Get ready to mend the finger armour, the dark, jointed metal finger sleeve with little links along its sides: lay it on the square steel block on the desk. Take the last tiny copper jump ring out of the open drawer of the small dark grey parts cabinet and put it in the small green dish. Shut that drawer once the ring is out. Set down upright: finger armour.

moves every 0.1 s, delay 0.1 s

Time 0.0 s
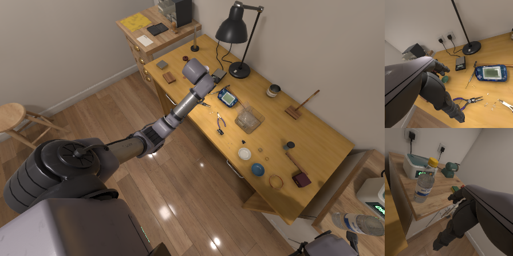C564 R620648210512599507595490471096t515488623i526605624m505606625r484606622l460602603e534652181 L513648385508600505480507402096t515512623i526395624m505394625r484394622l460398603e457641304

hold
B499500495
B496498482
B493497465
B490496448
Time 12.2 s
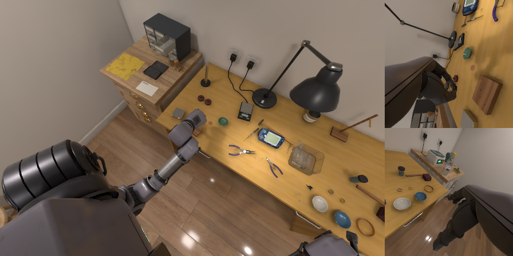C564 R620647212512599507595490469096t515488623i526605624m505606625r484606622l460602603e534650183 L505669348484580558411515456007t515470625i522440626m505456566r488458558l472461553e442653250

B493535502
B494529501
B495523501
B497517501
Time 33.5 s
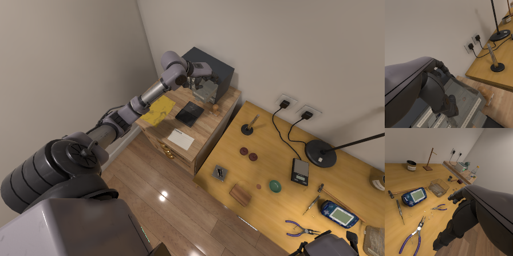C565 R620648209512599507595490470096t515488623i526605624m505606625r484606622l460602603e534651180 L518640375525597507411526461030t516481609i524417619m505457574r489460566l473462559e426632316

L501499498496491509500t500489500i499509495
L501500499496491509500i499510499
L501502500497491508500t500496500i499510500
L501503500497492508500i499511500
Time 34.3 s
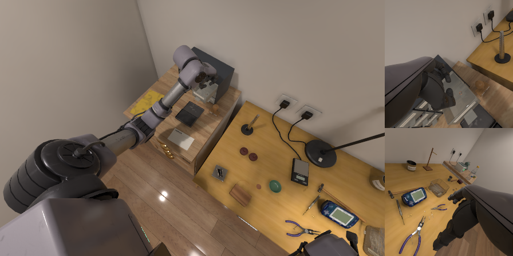C564 R620648209512599507595490470096t515488623i526605624m505606625r484606622l460602603e534651180 L518641374501600500421500438004t516467609i522439610m505457574r489460566l473462559e450636312

Lt500499500i500501500m500500501r500500501l500500501
L499501500t500499500m500500501r500500501l500500501
L500502500r500500501
L500507502500501500500t500499500i500501500
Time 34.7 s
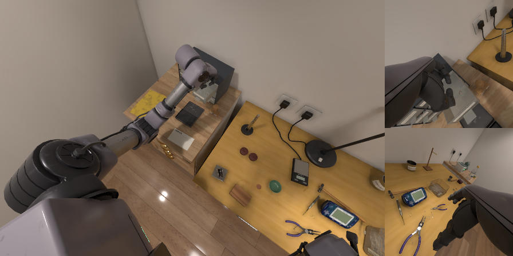C564 R620648209512599507595490470096t515488623i526605624m505606625r484606622l460602603e534651180 L518641374499600499422498437003t516467608i522442609m505457574r489460566l473462560e452636312

L500513503500502500500t500496499i500504498m500500499r500500499l500500499
L500517502501502500500t500499500i500501500m500499500r500500499l500500499
L500519501t500499501i500498501m500500501r500500501l500500501
L499519499m500500501r500500501l500500501
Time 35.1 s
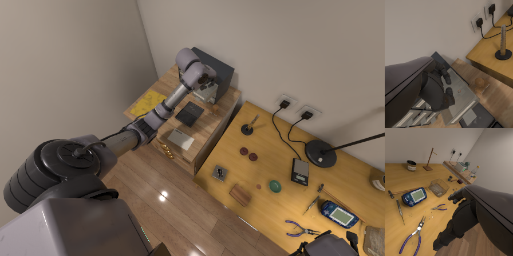C564 R620648209512599507595490470096t515488623i526605624m505606625r484606622l460602603e534651180 L518646375498600499421498439000t516465608i522444608m505456574r489460566l473462559e450637311

L499519499
L499517500
L500514500
L500507500
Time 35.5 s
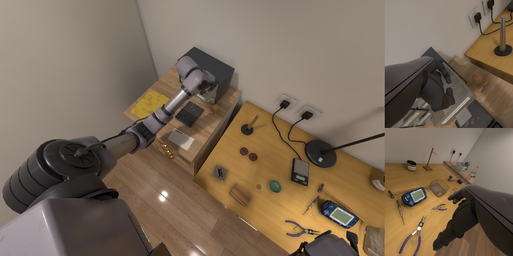C564 R620648208512599507595490470096t515488623i526605624m505606625r484606622l460602603e534651180 L518654375499600499421499439002t516465609i522441610m505456575r489460566l473462560e449639308

hold
hold
L502503501
L503506502499500500500
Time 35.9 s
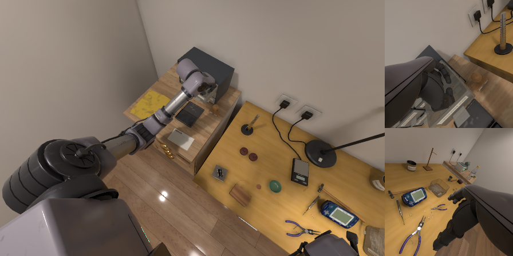C564 R620648209512599507595490470096t515488623i526605624m505606625r484606622l460602603e534651180 L518656375499600500421499439002t516465609i522441610m505456575r489460566l473462560e448640307

L503506502
L502504501
L501504500
L500503500
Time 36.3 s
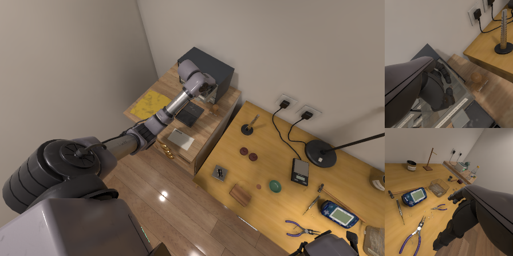C564 R620648209512599507595490470096t515488623i526605624m505606625r484606622l460602603e534651180 L519658376499600499421498439002t516465609i522441610m505456575r489460566l473462560e450640307

hold
Lt500501500
hold
hold
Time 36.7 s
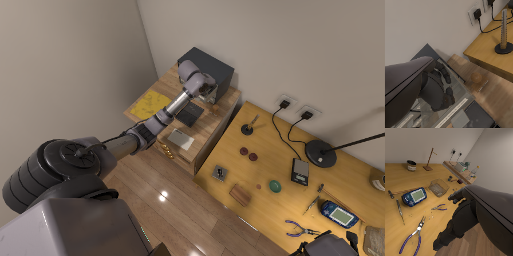C564 R620648209512599507595490470096t515488623i526605624m505606625r484606622l460602603e534651180 L519658376499600499421498439002t516465608i522442609m505456575r489460566l473462560e450640307

hold
Lt499501500
hold
hold
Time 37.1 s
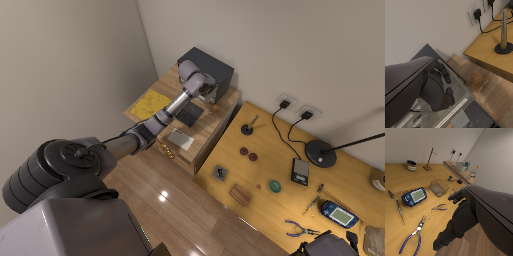C564 R620648209512599507595490470096t515488623i526605624m505606625r484606622l460602603e534651180 L519658376499600499421498439002t515466608i522442609m505456575r489460566l473462560e450640307

hold
hold
Lt500500501
hold
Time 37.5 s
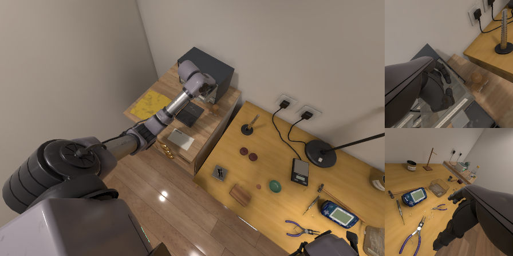C564 R620648209512599507595490470096t515488623i526605624m505606625r484606622l460602603e534651180 L519658376499600499421498439002t515466608i522442609m505456575r489460566l473462560e450640307

Li500499501
hold
hold
hold
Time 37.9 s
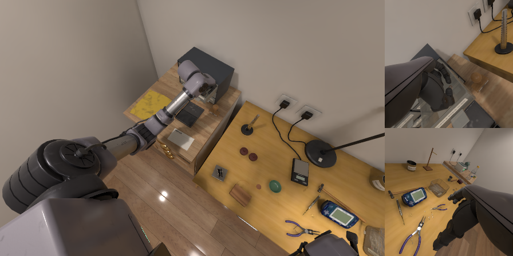C564 R620648209512599507595490470096t515488623i526605624m505606625r484606622l460602603e534651180 L519658376499600499421498439002t515466608i522442609m505456575r489460566l473462560e450640307

Lt501500501
hold
hold
hold
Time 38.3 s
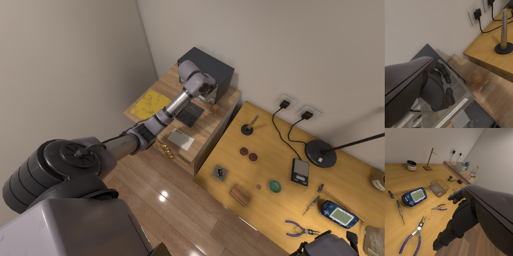C564 R620648209512599507595490470096t515488623i526605624m505606625r484606622l460602603e534651180 L519658376499600499421498439002t516466609i522441610m505456575r489460566l473462560e450640307

hold
hold
hold
hold
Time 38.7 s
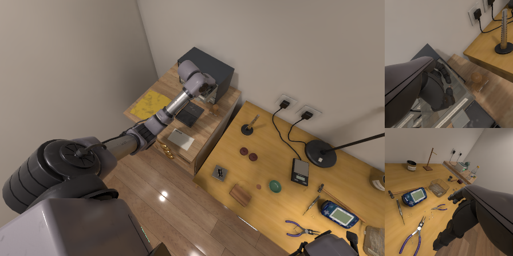C564 R620648209512599507595490470096t515488623i526605624m505606625r484606622l460602603e534651180 L519658376499600499421498439002t516466609i522441610m505456575r489460566l473462560e450640307

hold
hold
hold
hold
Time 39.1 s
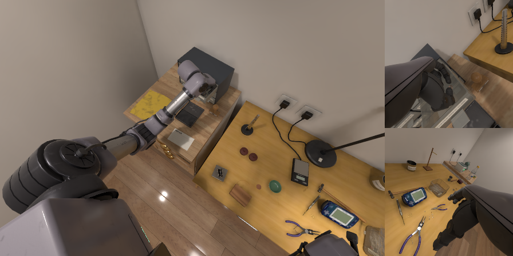C564 R620648209512599507595490470096t515488623i526605624m505606625r484606622l460602603e534651180 L519658376499600499421498439002t516466609i522441610m505456575r489460566l473462560e449640307

hold
Lt500497500i500504500
Lt500495500i500505500
Li500505500
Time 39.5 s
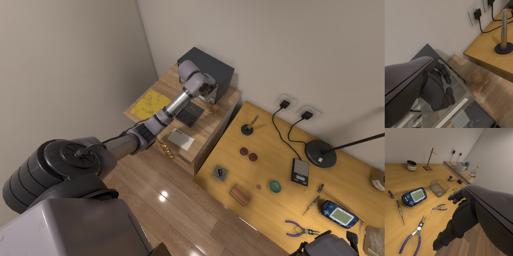C564 R620648209512599507595490470096t515488623i526605624m505606625r484606622l460602603e534651180 L519658376499600499421498439000t516464608i522443610m505456575r489460566l473462560e449640307

Lt500501500i500501500
Lt500499498i500503498m500500499r500500499l500500499
L499501499t501497497i500504497m500500497r500500497l500500497
hold
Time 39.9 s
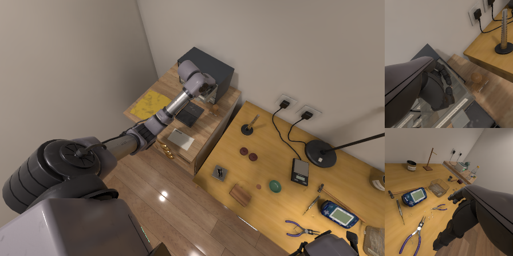C564 R620648209512599507595490470096t515488623i526605624m505606625r484606622l460602603e534651180 L519658376499600499421498439000t516464608i522445609m505456574r489460566l473462559e449640307

Lt501495498m500500497r500500497l500500497
Lm500500497r500500497l500500498
Lm500500497r500500497l500500498
hold
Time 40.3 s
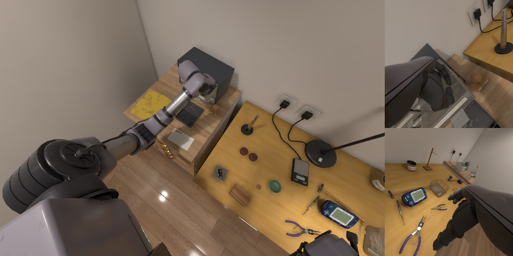C564 R620648209512599507595490470096t515488623i526605624m505606625r484606622l460602603e534651180 L519658376499600499421498439000t516464608i522445609m505456570r489460562l473462556e449640307

L500498499t500496499i500503499m500500497r500499497l500499498
L499494498t500497499m500500497r500499498
L498490498t500498499i500502499m500500498r500499499l500499499
L498488499m500500501r500500501l500500501
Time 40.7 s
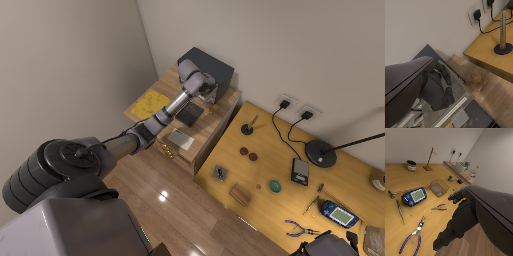C565 R620648209512599507595490470096t515488623i526605624m505606625r484606622l460602603e534651180 L519657375499600499421498439000t515464608i522445610m505456566r488459559l473462554e449640307

L499484499r500500502
L499480499m500500502
L499476499
L499475500
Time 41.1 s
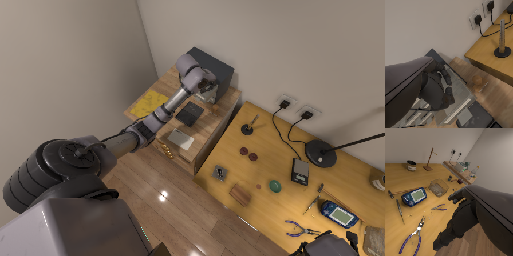C564 R620648209512599507595490470096t515488623i526605624m505606625r484606622l460602603e534651180 L518649374499600499421498439000t515464608i522445609m505456568r488459561l473462555e449639309

L500474500
L500474499
L500480499
hold
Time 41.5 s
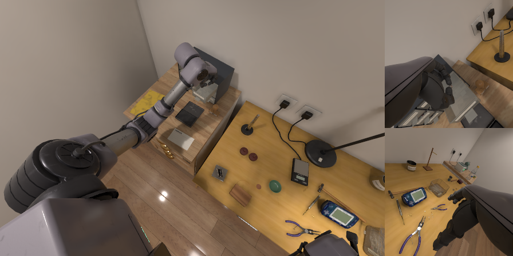C564 R620648209512599507595490470096t515488623i526605624m505606625r484606622l460602603e534651180 L518638374499600499421498439000t515464608i522445609m505456568r488459561l473462555e451635313

hold
hold
hold
B500499499
B499492494
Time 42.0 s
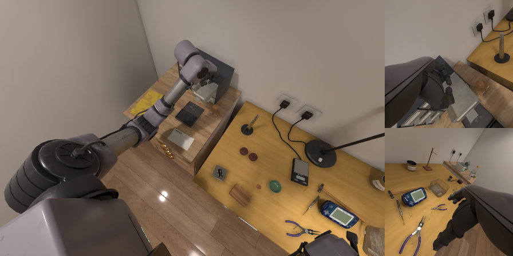C564 R620648209512599507595490470096t515488623i526605624m505606625r484606622l460602603e534651180 L518637374499600499421498439000t515464608i522445609m505456568r488459561l473462555e452635314

L500500500 B497481485
B495468474
B493456464
B491447458
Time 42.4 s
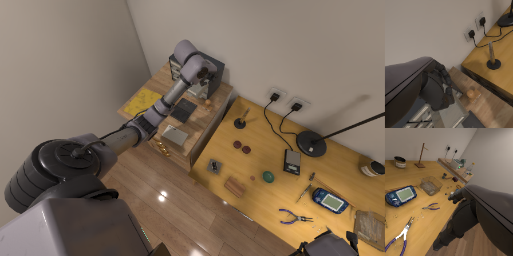C565 R623648205512599507594490469096t515488623i526605624m505606625r484606622l460602603e536651179 L523637372499600499420498440000t515464608i522445609m505456568r488459561l473462555e453635314

B489440453
B488436449
B489437449
B489439451
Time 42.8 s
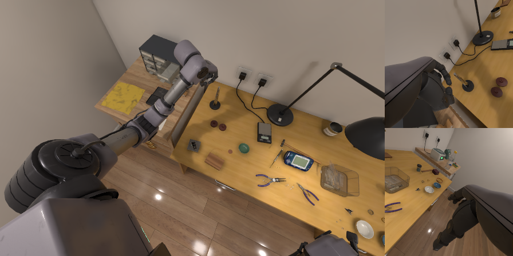C565 R623642200513599507595490469096t515488623i526605624m505606625r484606622l460602603e536646176 L523632366498600499420498440000t515464608i522445609m505456568r488459561l473462555e452629310

B490445456
B492453462
B494463470
B496475480
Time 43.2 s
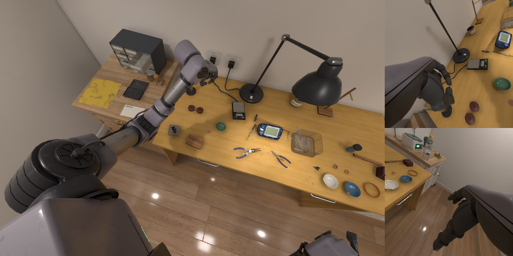C565 R621644202512599507595490469096t515488623i526605624m505606625r484606622l460602603e534648177 L520635369498600499420498439000t515464608i522445609m505456568r488459561l473462555e451632311

B498487490
hold
hold
hold
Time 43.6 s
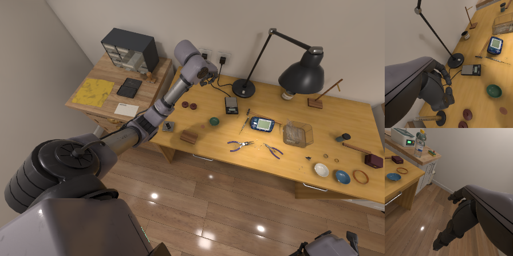C564 R621646209512599507595490471096t515488623i526605624m505606625r484606622l460602603e536650179 L517636374498600499421498438000t515464608i522445609m505456568r488459561l473462555e452633313

hold
hold
hold
L502505497502502500500
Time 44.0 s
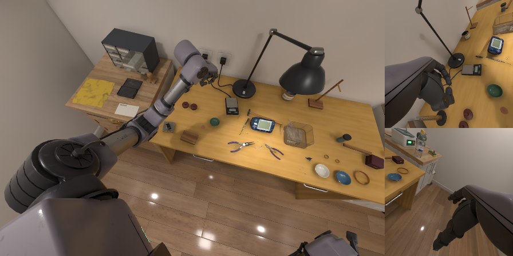C564 R621646209512599507595490471096t515488623i526605624m505606625r484606622l460602603e536650179 L518636374499600499421498438000t515464608i522445609m505456568r488459561l473462555e452633313

L504511494505504501500
L506518490507507501500
L509523487509509501500
L511528485512510501500
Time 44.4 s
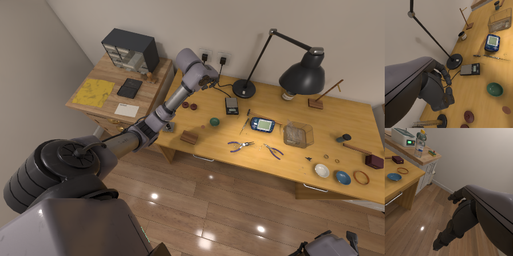C564 R621646209512599507595490471096t515488623i526605624m505606625r484606622l460602603e536650179 L520642371498600507417502445000t515464608i522445609m505456568r488459561l473462555e452637308

L512530484513511501500
L511532483513512502500
L511532483513512502500
L511531483513512501500
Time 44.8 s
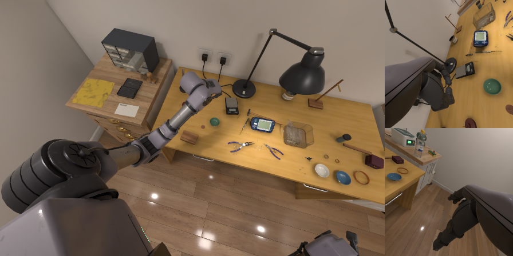C564 R621646208512599507595490470096t515488623i526605624m505606625r484606622l460602603e536650179 L525654365498597526409509460000t515464608i522445609m505456568r488459561l473462555e454645294

L511532483513512501500
L511532484513512501500
L511531484513512501500
L510529485512511501500
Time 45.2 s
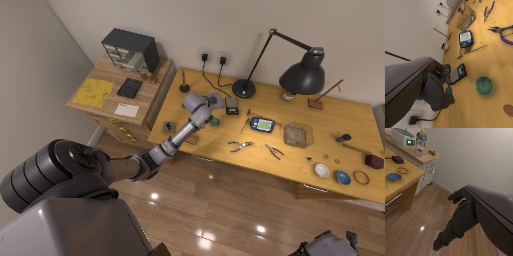C564 R621646208512599507595490470096t515488623i526605624m505606625r484606622l460602603e536650179 L530667359503590544403513479000t515464608i522445609m505456568r488459561l473462555e454650279

L509526486511510501500
L507521489509508501500
L505515493506505501500
L502508497503503500500
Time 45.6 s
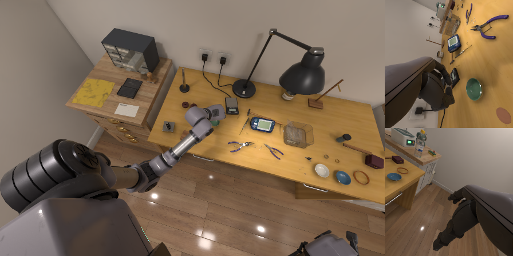C564 R621646208512599507595490470096t515488623i526605624m505606625r484606622l460602603e536650179 L533677354507583556401513494000t515464608i522445609m505456568r488459561l473462555e454652268

hold
L500500500500500500500
L500500500
hold
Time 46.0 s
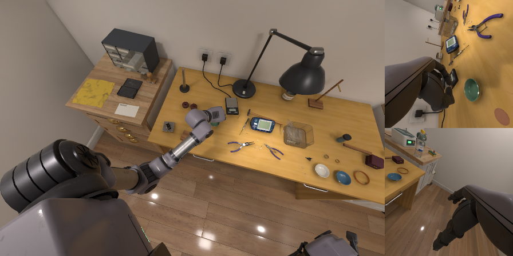C564 R621646208512599507595490471096t515488623i526605624m505606625r484606622l460602603e536650179 L534679353508582557401513496000t515464608i522445609m505456568r488459561l473462555e454652267

hold
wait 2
L500500501
hold
hold
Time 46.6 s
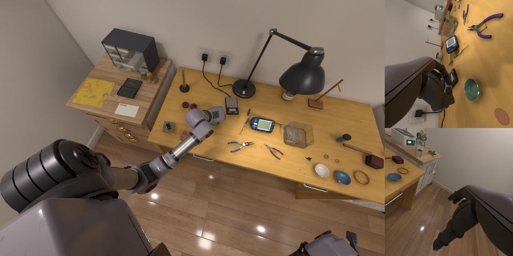C564 R621646208512599507595490471096t515488623i526605624m505606625r484606622l460602603e536650179 L534679353508582557401513496000t515464608i522445609m505456568r488459561l473462555e454652267

hold
L500509500
L499518501
L498523501
L499523500
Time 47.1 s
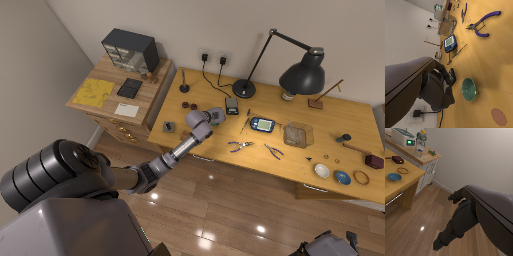C564 R621646208512599507595490471096t515488623i526605624m505606625r484606622l460602603e536650179 L534682354508582557401513496000t515464608i522445609m505456568r488459561l473462555e453652267

L500520500
L500515500
L500512500
L500511500
